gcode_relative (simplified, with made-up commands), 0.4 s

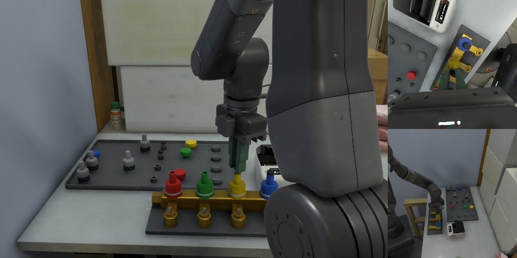R 396 -46 872, 2 1 -100, -98 -18 -2, 14. Base. Camera -186 249 1228, 87 -30 -39, -33 -94 -1

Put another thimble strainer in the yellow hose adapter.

G91 G1 X-0.2 Y0.0 Z-8.5 A0.0 B0.0 C0.0 S10.2
